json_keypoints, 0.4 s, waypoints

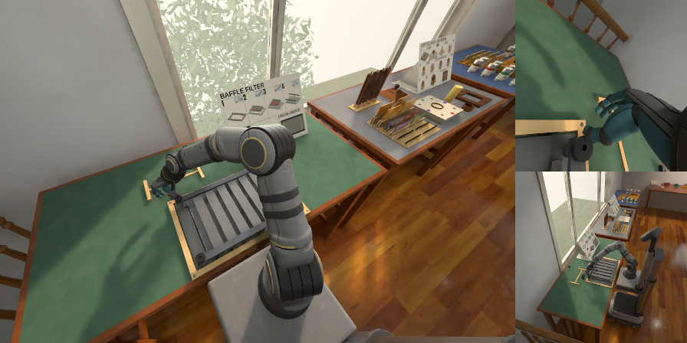R 513 208 55, -1 0 -100, 65 76 0, 31, tips 20 20 104, 20 64 106, 6 64 106. Base. Camera 6 121 651, 56 -33 -76, -51 -86 0
{"arm": {"points": [513.8, 208.2, 174.9, 496.5, 188.8, 55.0, 529.7, 227.5, 54.8], "thumb": [19.8, 20.3, 103.6], "index": [20.5, 63.8, 105.7], "middle": [5.8, 64.1, 105.6]}, "base": [0.0, 0.0, 0.000]}

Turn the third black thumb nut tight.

{"arm": {"points": [501.2, 185.8, 173.6, 486.8, 161.5, 53.8, 514.5, 209.4, 53.5], "thumb": [9.1, 15.4, 104.4], "index": [20.4, 63.8, 105.6], "middle": [5.7, 64.2, 105.5]}, "base": [0.2, -0.3, 0.000]}
